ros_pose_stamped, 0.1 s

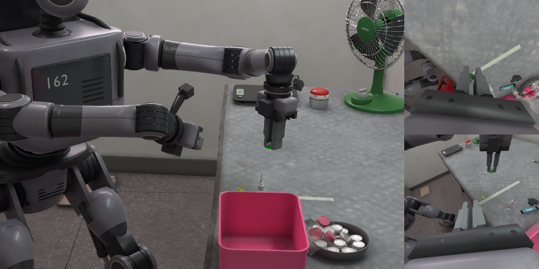R 510 83 175, -31 80 -52, 93 36 0, 11. L 529 321 115, -1 -4 -100, 100 -5 -1, 15. Camera 1553 -817 754, -69 61 -38, 66 75 1
right_pose: {position: {x: 0.5098, y: 0.0834, z: 0.1746}, orientation: {x: -0.492, y: -0.720, z: -0.277, w: 0.404}}
right_gripper: {position: 0.0109}
left_pose: {position: {x: 0.5288, y: 0.3209, z: 0.1150}, orientation: {x: 0.724, y: 0.690, z: -0.017, w: 0.012}}
left_gripper: {position: 0.0152}

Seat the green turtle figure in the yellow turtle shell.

right_pose: {position: {x: 0.5235, y: 0.0885, z: 0.1671}, orientation: {x: -0.519, y: -0.663, z: -0.331, w: 0.425}}
left_pose: {position: {x: 0.5605, y: 0.2854, z: 0.1373}, orientation: {x: 0.743, y: 0.669, z: -0.017, w: 0.015}}
left_gripper: {position: 0.0131}
